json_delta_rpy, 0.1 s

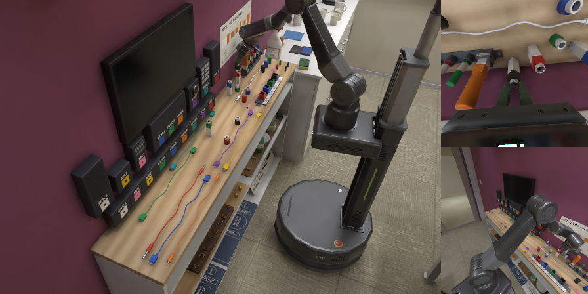R 636 -338 108, 42 -7 -91, 16 99 0, 18. Base. Camera 250 1438 1113, 20 -71 -67, -96 -26 0

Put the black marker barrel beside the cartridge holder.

{"arm": {"position": {"x": 0.3, "y": 0.2, "z": -3.5}, "grip": 0.14}}
